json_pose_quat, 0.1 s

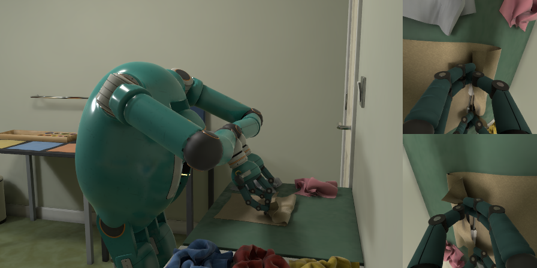R 403 -79 853, 53 -2 -85, -85 1 -53, 0, tips 0 -7 146, 12 -4 144, -12 3 147. L 394 64 845, 54 0 -84, 84 0 54, 0, tips 0 0 143, 12 2 145, -12 3 144. Base. Camera 572 -1354 1299, -27 95 -17, 96 27 -1
{"right": {"position": [0.403, -0.079, 0.853], "rotation": [0.189, -0.676, 0.684, -0.199], "gripper": 0.000, "thumb": [0.000, -0.007, 0.146], "index": [0.012, -0.004, 0.144], "middle": [-0.012, 0.003, 0.147]}, "left": {"position": [0.394, 0.064, 0.845], "rotation": [0.199, 0.679, 0.679, 0.198], "gripper": 0.000, "thumb": [0.000, 0.000, 0.143], "index": [0.012, 0.002, 0.145], "middle": [-0.012, 0.003, 0.144]}, "base": [0.000, 0.000, 0.000]}

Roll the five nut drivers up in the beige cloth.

{"right": {"position": [0.397, -0.078, 0.849], "rotation": [0.188, -0.676, 0.684, -0.199], "thumb": [0.000, 0.014, 0.134], "index": [0.012, -0.014, 0.138], "middle": [-0.012, -0.014, 0.138]}, "left": {"position": [0.391, 0.065, 0.843], "rotation": [0.198, 0.679, 0.679, 0.197], "thumb": [0.000, -0.014, 0.134], "index": [0.012, 0.014, 0.138], "middle": [-0.012, 0.013, 0.139]}}
